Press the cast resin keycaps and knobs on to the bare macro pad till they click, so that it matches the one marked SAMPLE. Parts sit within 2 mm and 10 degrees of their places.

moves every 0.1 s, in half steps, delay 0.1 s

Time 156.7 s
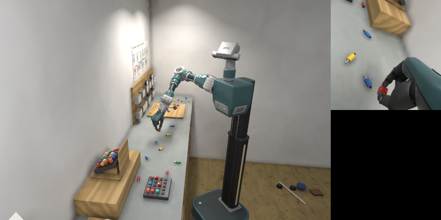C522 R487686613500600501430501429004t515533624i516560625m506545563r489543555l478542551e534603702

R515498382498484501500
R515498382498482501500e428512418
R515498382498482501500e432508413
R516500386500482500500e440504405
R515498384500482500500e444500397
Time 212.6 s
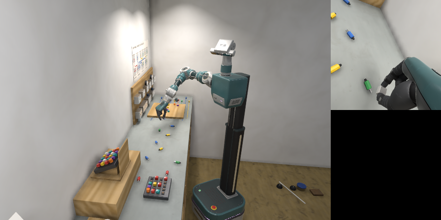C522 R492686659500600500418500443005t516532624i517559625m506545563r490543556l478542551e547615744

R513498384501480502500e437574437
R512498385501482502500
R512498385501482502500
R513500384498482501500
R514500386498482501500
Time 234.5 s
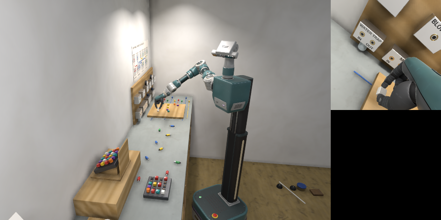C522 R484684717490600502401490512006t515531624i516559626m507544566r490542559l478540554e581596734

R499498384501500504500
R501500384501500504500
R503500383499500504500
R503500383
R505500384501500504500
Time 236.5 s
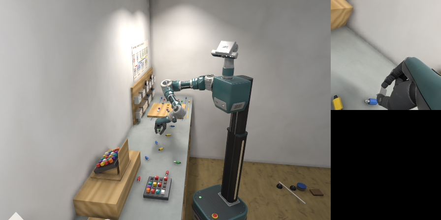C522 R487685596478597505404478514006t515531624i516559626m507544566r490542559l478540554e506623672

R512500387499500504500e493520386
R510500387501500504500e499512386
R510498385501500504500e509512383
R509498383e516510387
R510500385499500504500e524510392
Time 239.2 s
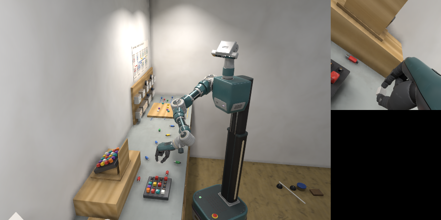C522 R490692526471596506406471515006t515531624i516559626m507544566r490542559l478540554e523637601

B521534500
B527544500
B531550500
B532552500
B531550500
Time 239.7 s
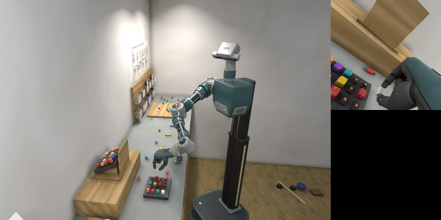C522 R487692505471596506406471515006t515531624i516559626m507544566r490542559l478540554e521637580

B527544500
B521534500
B514522500
hold
hold
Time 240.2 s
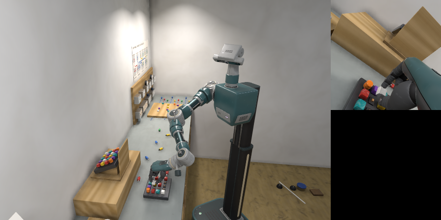C522 R483692480471596507406471515006t515531624i516559626m507544566r490542559l478540554e517637556

hold
hold
hold
hold
hold
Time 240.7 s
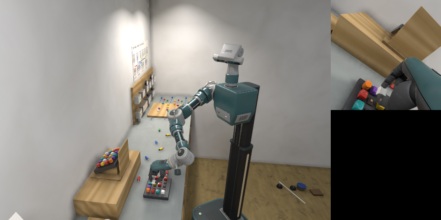C522 R483692481471596506406471515006t515531624i516559626m507544566r490542559l478540554e517637556

hold
hold
R505524505
R508546506501498502500
R507542504t502507499e517534501
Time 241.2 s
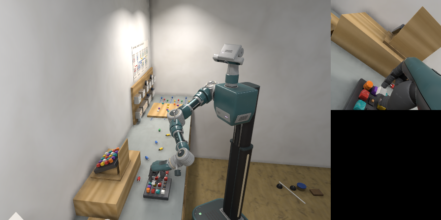C522 R483693481471596506406471515006t515531624i516559626m507544566r490542559l478540554e517638556

R504520501e513526503
R502510501
R502508501
hold
hold
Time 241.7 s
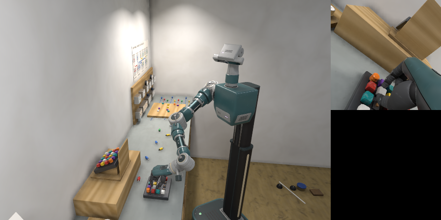C522 R484700481471595506406470514006t516531625i516559626m507544566r490542559l478540554e520643556

hold
hold
hold
R502500501
hold
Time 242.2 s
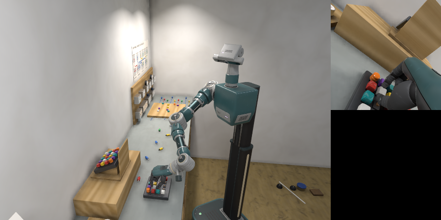C522 R484700481471595506406470514006t516531625i516559626m507544566r490542559l478540554e520644556

hold
Rt500503499i501496499
Rt500499500i500499500
Ri500501500
Rt500498500i499502500
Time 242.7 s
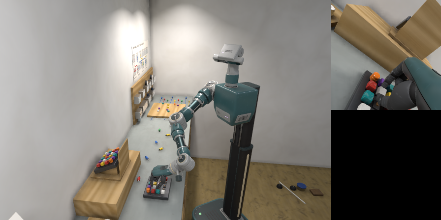C522 R484700482471595506406470514006t516530625i516560626m507544566r490542559l478540554e520644556

Rt500498500
Rt500497500i499503500
Rt500494500i499508499m500500502r500500502l500500502
Rt499494500i499509499m500501504r500500503l500500503
Rt499493500r500500504
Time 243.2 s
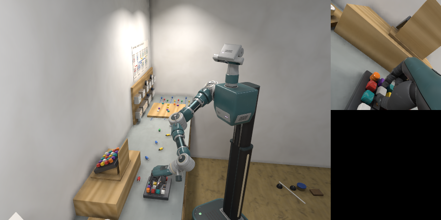C522 R484700482471595506406470514008t516529624i515561626m507544567r490541559l478540554e520644556

Ri500508500m499501503
Rt498493500i500499500m499500502r500500502l500500502
Rm500500502r500500502
Rt498493501i500496501m500500502
Rm500500502l501499501
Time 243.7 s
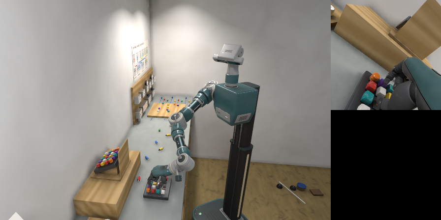C522 R484700482471595506406470514014t516527623i515568625m506544571r490541564l478540558e520644556

Rr500499501
Rm500499501
Rm500499501r500499501l500500501
R506500500t498493502
R509496502
R509492502500500494500t498492502
R506488500498500484500
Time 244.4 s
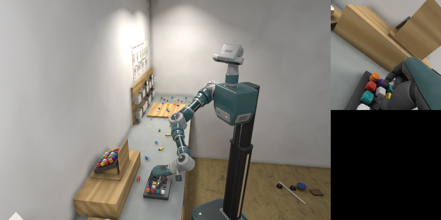C522 R484700482470595506406470515013t515527624i515566626m506543574r490540566l478539560e519643557

R504486501496500478500
R502488501496500478500t500500499
R504490501497500480500t501507499
R506492500497500480500
R509494502496500476500t501505499e488492510
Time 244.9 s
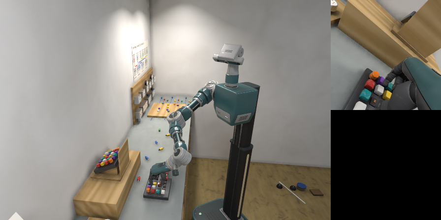C522 R486697481487599504402486515017t514522625i515566626m506543574r490540566l478540560e517642559

R511494501494500471500e484482511
R510494499493500475500e486482508
R506496500496500487500
hold
hold
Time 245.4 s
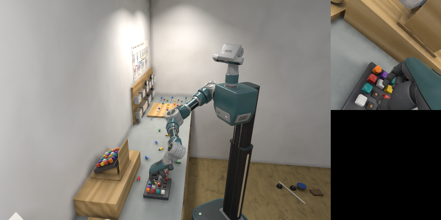C522 R488696481507600499401507515012t515527624i515566626m506543574r490540566l478540560e514639561

hold
R501504498
R499508496
R501512498
R502510499
R502508501
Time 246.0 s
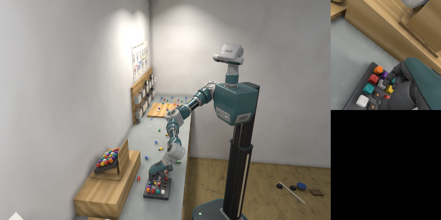C522 R488698481507600499401507515012t515527624i515566626m506543574r490540566l478540560e514640561

R502504501
R502494501i500501499
R502484501e493484498
R502482501e491480498
hold
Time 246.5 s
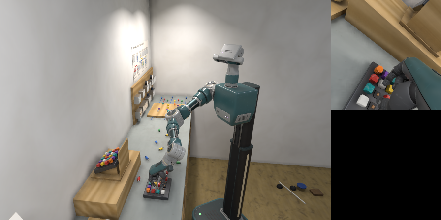C522 R488697481507600499401507515012t515527624i515565625m506543574r490540566l478540560e514639561

hold
hold
R502490499t500497501i499503501
R501478504
R499468525500502500500t500498500e475474523
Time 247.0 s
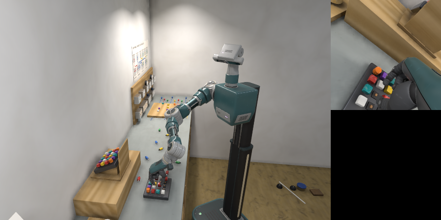C522 R488695481507600499401507515014t515526624i515567625m506543574r490540566l478540560e513637561

R496466553i500501500e460470544
R493470585500504500500e452480575
R492476606
R493484616502504499500
R493490618502504501500
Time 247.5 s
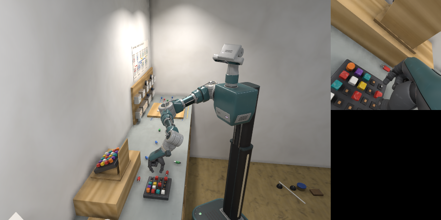C522 R486687499506600498402506518016t515525624i515569626m506543574r490540566l478540560e504633576

R495496616e477500610
R495500616502502499500e484496613
R495500618502504499500e492496612
R497500617e500494612
R499500615500504500500e506488612
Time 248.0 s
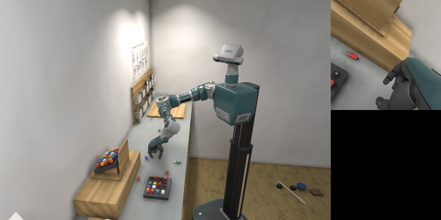C522 R484686530505600499402505521016t515525624i515569626m506543574r490540566l478540560e498633605

R499500615500504500500
R499500615502504499500
R499498615502504501500
R501498614502504501500
R503500615e548470613
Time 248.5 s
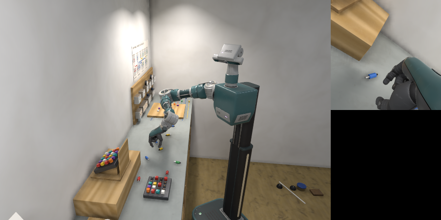C522 R483686561504600499403504524016t515525624i515569626m506543574r490540566l478540560e503630635

R503500615500504500500e560472612
R503498615500504500500
R503500615500504500500
R504500613501504502500
R504500613
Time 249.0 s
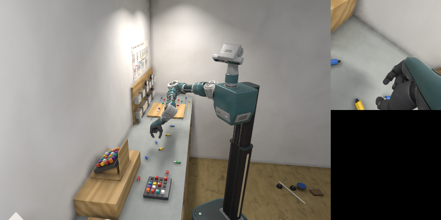C522 R484686592504600499404504527016t515525624i515569626m506543574r490540566l478540560e519622663

R507498614502504499500
R507498616502504499500
R507498614501504502500
R507500614501504502500
R509500614
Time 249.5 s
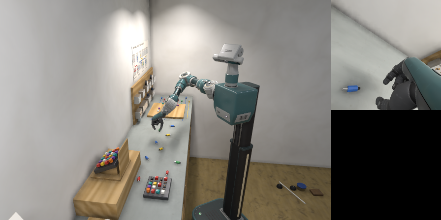C522 R485686622503600499405503530016t515525624i515569626m506543574r490540566l478540560e543609682

R511500615500504500500e593452528
R511498615
R511498615501504502500
R511500615
R511500613500504500500
